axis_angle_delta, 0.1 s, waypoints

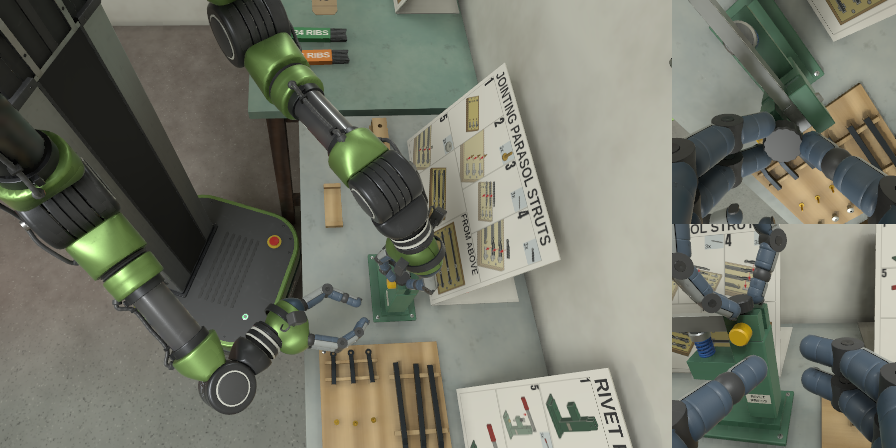R 476 -191 176, 86 49 -17, 50 -87 0, 20, tips 0 -19 145, 12 18 146, -12 18 146. L 537 -110 196, 3 -1 -100, 92 -40 3, 15, tips 0 18 145, 12 -14 146, -12 -14 146. Base. Camera 469 -384 927, -9 41 -91, 96 29 4

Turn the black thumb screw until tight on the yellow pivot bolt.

right position: 0.0 0.0 0.0; rotation: -0.13 -0.77 -0.62 0.7; gripper: 2.1; thumb: 0.0 -0.1 0.0; index: 0.0 -0.1 0.0; middle: 0.0 0.0 0.0
left position: -0.1 0.0 0.1; rotation: -0.06 0.01 1.00 12.2; gripper: 1.6; thumb: 0.0 0.2 0.0; index: 0.0 -0.2 0.0; middle: 0.0 -0.2 0.0
base: 0.0 0.0 0.0
